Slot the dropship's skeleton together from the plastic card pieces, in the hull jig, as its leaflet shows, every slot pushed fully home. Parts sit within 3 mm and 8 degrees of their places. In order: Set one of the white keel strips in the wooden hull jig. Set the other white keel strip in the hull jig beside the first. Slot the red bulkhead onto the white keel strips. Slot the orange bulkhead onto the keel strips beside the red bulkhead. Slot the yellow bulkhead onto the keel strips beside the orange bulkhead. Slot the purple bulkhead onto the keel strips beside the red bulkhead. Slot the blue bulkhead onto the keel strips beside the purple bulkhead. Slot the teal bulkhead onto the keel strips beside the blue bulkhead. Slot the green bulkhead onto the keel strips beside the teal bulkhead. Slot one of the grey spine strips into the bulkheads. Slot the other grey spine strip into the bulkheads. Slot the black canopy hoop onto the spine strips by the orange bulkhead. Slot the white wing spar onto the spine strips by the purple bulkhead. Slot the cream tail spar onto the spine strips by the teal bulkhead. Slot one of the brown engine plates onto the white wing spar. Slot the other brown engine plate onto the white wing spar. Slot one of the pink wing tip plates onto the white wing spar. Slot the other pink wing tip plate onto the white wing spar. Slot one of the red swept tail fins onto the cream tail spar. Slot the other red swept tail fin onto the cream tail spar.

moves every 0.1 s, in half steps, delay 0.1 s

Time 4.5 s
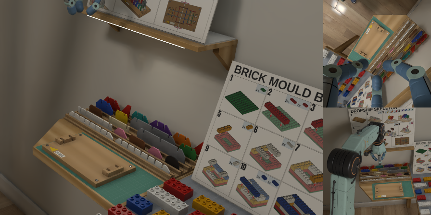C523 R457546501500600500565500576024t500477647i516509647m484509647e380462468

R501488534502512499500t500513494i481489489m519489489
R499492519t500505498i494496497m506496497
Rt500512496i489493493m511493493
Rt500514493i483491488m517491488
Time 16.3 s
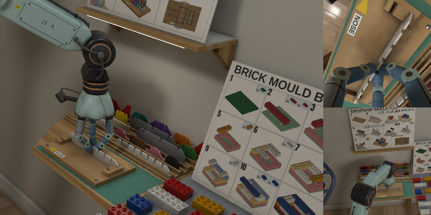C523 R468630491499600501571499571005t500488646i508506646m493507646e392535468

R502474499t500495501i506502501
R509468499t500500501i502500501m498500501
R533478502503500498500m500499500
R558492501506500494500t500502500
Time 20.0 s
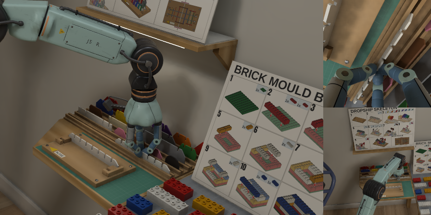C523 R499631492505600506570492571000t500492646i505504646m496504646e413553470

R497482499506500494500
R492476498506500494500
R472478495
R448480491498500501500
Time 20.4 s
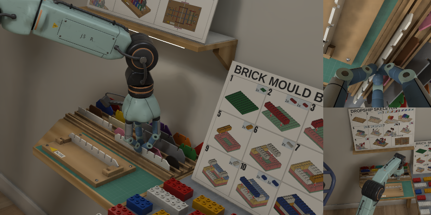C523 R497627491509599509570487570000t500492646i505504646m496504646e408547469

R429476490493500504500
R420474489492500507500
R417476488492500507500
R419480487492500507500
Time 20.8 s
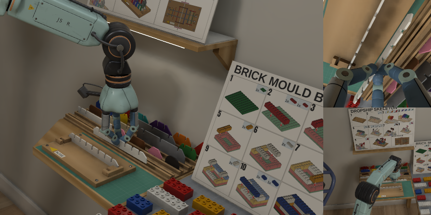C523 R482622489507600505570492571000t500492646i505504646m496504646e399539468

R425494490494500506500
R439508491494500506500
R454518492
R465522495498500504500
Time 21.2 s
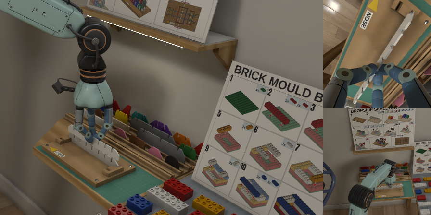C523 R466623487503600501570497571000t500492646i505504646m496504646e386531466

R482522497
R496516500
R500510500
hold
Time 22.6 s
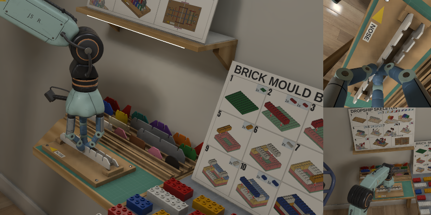C523 R464628487502600499570499571000t500492646i505504646m496504646e386531466

R500510500502500503500
R500512500504500502500
R502512499504500502500
R500508500
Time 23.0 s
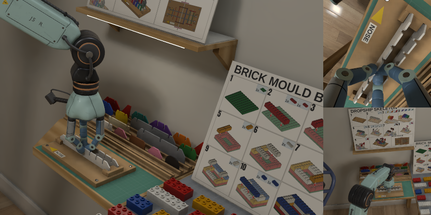C523 R464630487501600501570499571000t500492646i505504646m496504646e388532466

R500504500501500502500
hold
hold
R500502500t500517490i479487484m520488484
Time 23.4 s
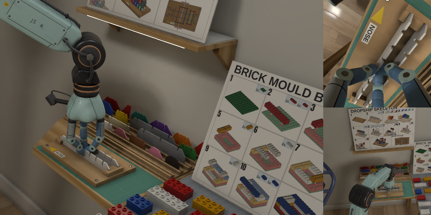C523 R464630487500600502570499571000t500492646i506504646m496504646e388532466

Rt500501500i499500500m501500500
R500500500t500498500i502501500m498501500
R500498500t500496500i503501500m497501500
R498494501t500492499i507503499m492503499
R498484501t500491500i507503500m492503500
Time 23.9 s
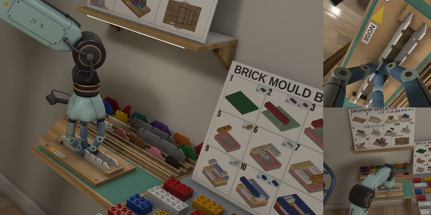C523 R464630487499600502570499571005t500488646i508506646m493506646e388532466

R500468500t500495500
R501460506499500498500t500501501i502500501m498500501
R504470530499500491500
R505484560502502483500m500499500
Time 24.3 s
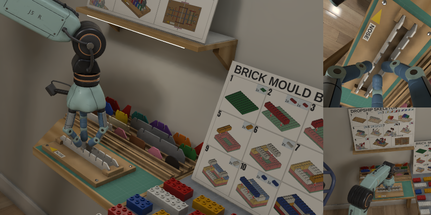C523 R464623488501600501571498571017t500483646i514508647m486508646e386531466

R508492581502502476500
R509494594504502470500
R508494602503502468500
R508494602504504470500
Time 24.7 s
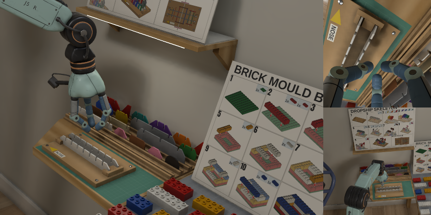C523 R466622506520598502570484570016t500484647i514508647m486508646e382529468

R509494603505504469500
R509496603505506469500
R509496603505506469500
R509496603505506469500
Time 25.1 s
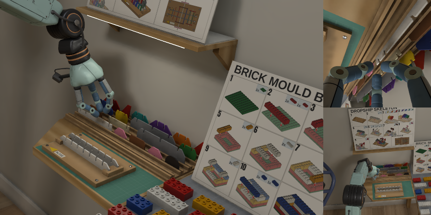C523 R469620528542591503567467566016t500484647i514508647m486508646e382530473

R508498602504508470500
R511498602501510474500
R513498599488508486500
R516500590477506500500
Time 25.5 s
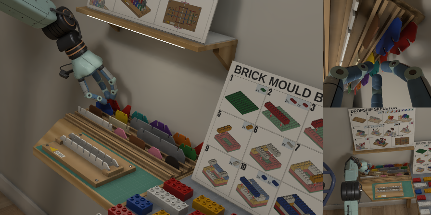C523 R472619553559581498563455563016t500484647i514508647m486508646e387539489

R512504569471504510500
R507506547472502516500
R504506523476502519500
R502504508481500518500
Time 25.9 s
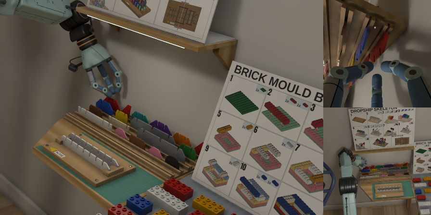C523 R474620563551584481568473568016t500484647i514508647m486508646e392551503

R503506501485500514500
R503504501488500511500
R501504502491500508500
R500502500494500506500
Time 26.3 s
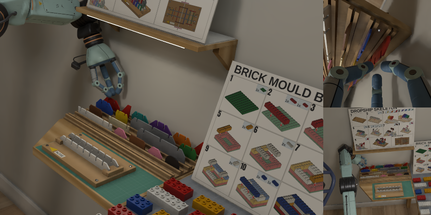C523 R474621563542586472570488570016t500484647i514508647m486508646e396561511

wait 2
R500500500
hold
R500502500
R500506500
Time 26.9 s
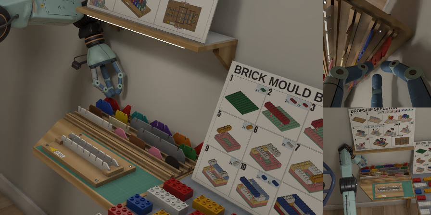C523 R474621563541586471570491570016t500484647i514508647m486508646e397563512

R502512499498500501500
R502518499
R501522502
R500520500
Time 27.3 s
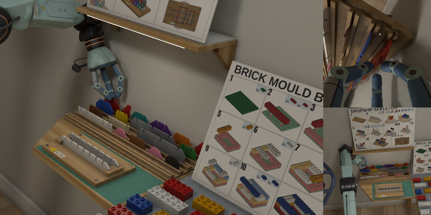C523 R474624563540586470571492570016t500484647i514508647m486508646e397564513

R500514500
R500506500
hold
Rt500505500i495498500m504498500
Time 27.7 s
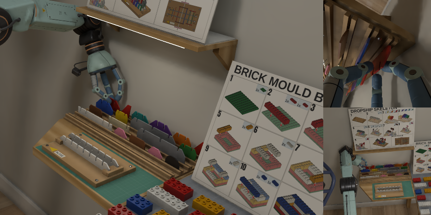C523 R474626563540586470571492570016t500484647i514508647m486508646e398565513

hold
Rt500505500i495497500m504498500
Rt500505500i495497500m504498500
Rt500501500i495497500m504498500
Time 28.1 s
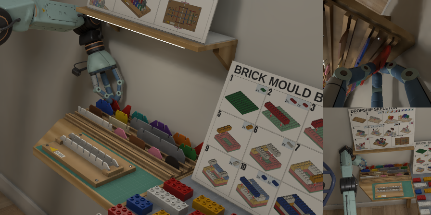C523 R474626563540586470570492570007t500489647i509506647m489506647e398565513

Rt500506497i492495495m508495496
R500502500t500519488i477486482m523486483
Rt500530478i468480467m533480468
Rt500532475i467479463m533479464
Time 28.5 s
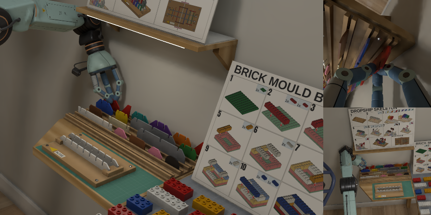C523 R474626563540586470571492570000t500491646i505504646m494505645e398565513

Ri467479464m534480464
R500498500i467479465m533480465
R500492500502500499500t500531477
R500484500504500495500i466479463
R501478497507498492500
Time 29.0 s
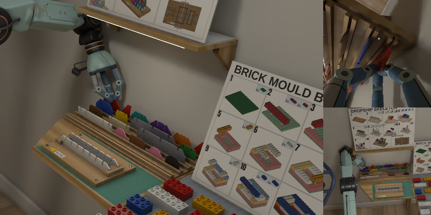C523 R474625563541586470571491570000t500492645i504504645m495505645e397563512

R498476492512496489500i466479464
R495478484514492485500
R494476478515488482500
R491468468514482480500
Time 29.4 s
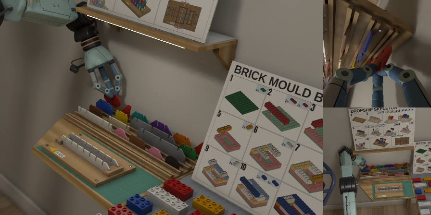C523 R474621562549585478567480571000t500492645i504504645m495505645e394554506

R489460458510474481500
R487470450502470487500
R487486445492468493500
R490496443487466498500
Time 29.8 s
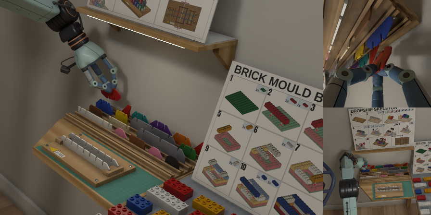C523 R472614554562578494550467580000t500492645i504504645m495505645e386539490

R490500443486466499500
R489502442486466499500
R490504443487466501500
R490502443487466501500
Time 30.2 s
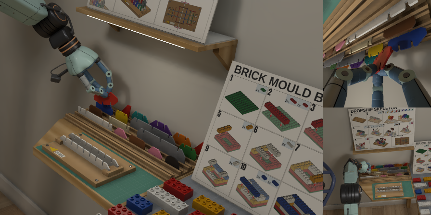C523 R469614540564577503523476594000t500492645i504504645m495505645e379530476

R489502442487466501500
R489502442489464502500
R492502442489464502500
R493502444489466502500
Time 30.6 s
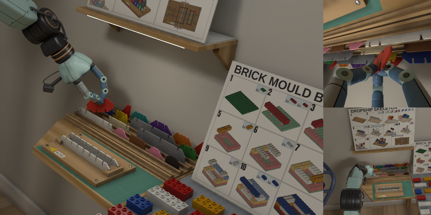C523 R467615529562578512501484599000t500492645i504504645m495505645e374526468

R492502442488466503500
R491502441489464504500
R493502440490464503500
R494502441490464503500
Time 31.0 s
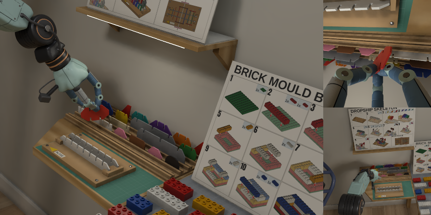C523 R465615517555580521475491596000t500492645i504504645m495505645e368524462

R494504441489464504500
R492504442490464503500
R494502446491464505500
R493500448493466504500
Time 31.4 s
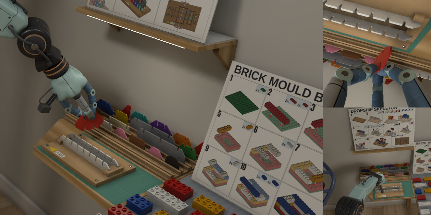C523 R463616505547583530451496587000t500492645i504504645m495505645e363522459

R494502457493470504500
R496502465495476503500
R498504473498482504500
R498508485498490504500
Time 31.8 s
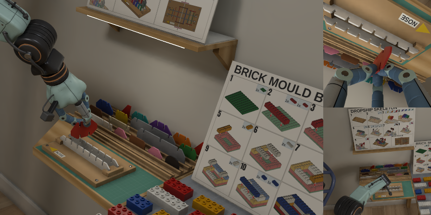C523 R461617495536586536432498573000t500492645i504504645m495505645e364523460

R499514494498496501500
R499510498
hold
hold
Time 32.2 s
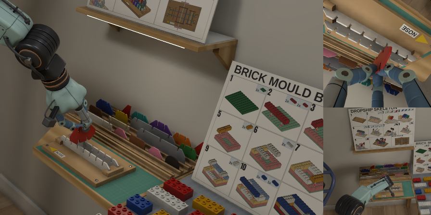C523 R461619493534587537429498571000t500492645i504504645m495505645e365523460

R498504501
R499508503500498504500
R499510503500498507500
R501512502
